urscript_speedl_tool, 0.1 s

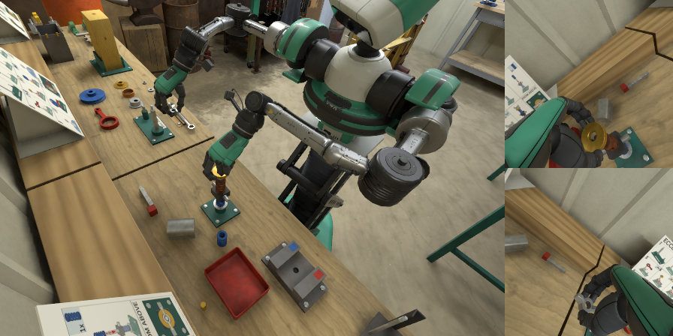R -209 503 688, 1 100 1, -78 1 -63, 16, tips 15 29 124, 24 59 126, 6 61 125, -10 43 56, -22 42 51. L -38 542 478, 0 100 1, 77 -1 63, 42, tips 15 -17 124, 24 -74 125, 7 -73 125, -10 -40 61, -21 -40 55. Camera 755, 7 74 67, 100 -10 0

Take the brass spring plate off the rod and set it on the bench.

speedl(in_tool([0.000, 0.000, 0.000, 0.00, 0.00, 0.00]), a=5) # right
rq_move(253) # right
set_thumb([0.000, 0.000, 0.000]) # right
set_index([0.000, 0.000, 0.000]) # right
set_middle([0.000, 0.000, 0.000]) # right
set_ring([0.000, 0.000, 0.000]) # right
set_little([0.000, 0.000, 0.000]) # right
speedl(in_tool([-0.086, 0.049, -0.007, 0.00, 0.00, 0.00]), a=5) # left
rq_move(184) # left
set_thumb([0.000, 0.000, 0.000]) # left
set_index([0.000, 0.000, 0.000]) # left
set_middle([0.000, 0.000, 0.000]) # left
set_ring([0.000, 0.000, 0.000]) # left
set_little([-0.007, 0.002, -0.013]) # left
